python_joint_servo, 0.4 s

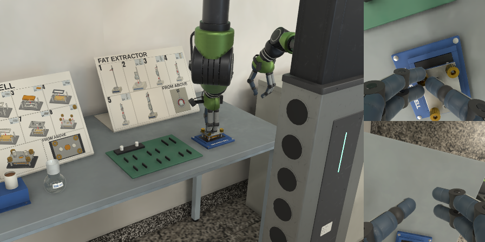R joints 20 -18 106 28 -58 132, 389 -289 142, 0 0 -100, -95 -32 0, 20, tips 0 -19 146, 12 18 146, -12 18 146. L joints -44 -8 82 -23 -39 -145, 364 -16 56, -1 1 -100, 93 -38 -1, 0, tips 0 10 144, 12 -7 146, -12 -6 145. Torso joints 803. Base. Camera -678 854 681, 75 -53 -40, -57 -82 2
right.servo_j([0.358, -0.322, 1.853, 0.495, -1.013, 2.303])
right.gripper.move(0.020)
right.move_thumb(0.000, -0.019, 0.146)
right.move_index(0.012, 0.018, 0.146)
right.move_middle(-0.012, 0.018, 0.146)
left.servo_j([-0.770, -0.137, 1.434, -0.397, -0.687, -2.530])
left.gripper.move(0.000)
left.move_thumb(0.000, 0.010, 0.144)
left.move_index(0.012, -0.007, 0.146)
left.move_middle(-0.012, -0.006, 0.145)
torso.move(0.803)
base.move(0.000, 0.000, 0.000)

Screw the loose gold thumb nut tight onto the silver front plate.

right.move_thumb(0.000, -0.019, 0.145)
right.move_index(0.012, 0.019, 0.147)
left.servo_j([-0.737, -0.148, 1.441, -0.239, -0.620, -2.790])
left.move_thumb(0.000, 0.007, 0.143)
left.move_index(0.012, -0.005, 0.145)
left.move_middle(-0.012, -0.005, 0.145)
